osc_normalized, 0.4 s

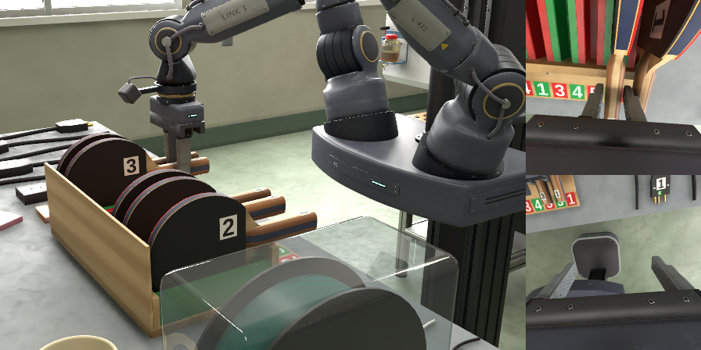R 395 -205 290, 0 0 -100, 0 -100 0, 110. L 550 -37 92, 0 0 -100, 6 -100 0, 28. Camera 994 971 460, -49 -81 -33, -86 52 1

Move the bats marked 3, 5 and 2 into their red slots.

[0.000, 0.000, 0.000, 0.000, 0.000, 0.000, -1.00, -0.002, 0.002, -0.017, 0.002, 0.003, 0.000, 0.99]
